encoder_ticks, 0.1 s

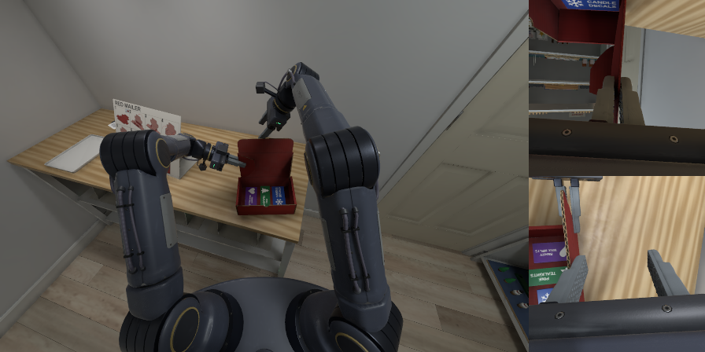R joints -43 49 -53 56 -133 -76 85, 610 8 293, 23 50 -84, 97 -1 26, 65. L joints -9 47 -27 77 64 84 53, 562 87 164, 0 -91 -42, 100 -2 3, 6. Torso joints 457. Base. Head 0 49. Camera 52 1 669, 66 0 -75, 0 -100 0
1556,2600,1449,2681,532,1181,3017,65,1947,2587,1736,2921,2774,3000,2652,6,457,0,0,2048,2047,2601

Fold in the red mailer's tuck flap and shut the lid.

1520,2580,1439,2738,522,1185,3022,65,1948,2588,1737,2919,2775,3001,2651,0,457,0,0,2048,2046,2601
